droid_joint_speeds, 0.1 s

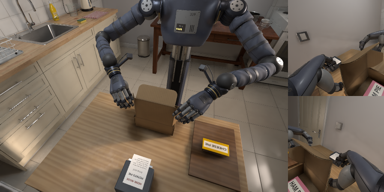R joints 29 57 -38 107 69 -31 21, 565 -194 189, 18 53 -83, 91 23 35, 50, tips 14 14 124, 21 79 126, 4 79 125, -12 80 121, -28 82 110. L joints 49 39 -60 100 56 -33 33, 584 28 190, 9 -56 -82, -85 38 -35, 50, tips 14 -14 124, 21 -79 125, 4 -80 125, -12 -80 122, -28 -82 109. Torso joints 793. Camera 1024 -12 680, -70 -18 -69, -24 97 -1

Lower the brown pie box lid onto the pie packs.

[-0.01, -0.14, 0.00, 0.10, -0.37, -0.12, 0.26, 0.47, 0.000, 0.000, 0.000, 0.000, 0.000, 0.000, 0.000, 0.000, 0.000, 0.000, 0.000, 0.000, 0.000, 0.000, 0.000, -0.06, -0.17, 0.04, 0.05, -0.34, -0.15, 0.24, 0.48, 0.000, 0.000, 0.000, 0.000, 0.000, 0.000, 0.000, 0.000, 0.000, 0.000, 0.000, 0.000, 0.000, 0.000, 0.000, 0.000]
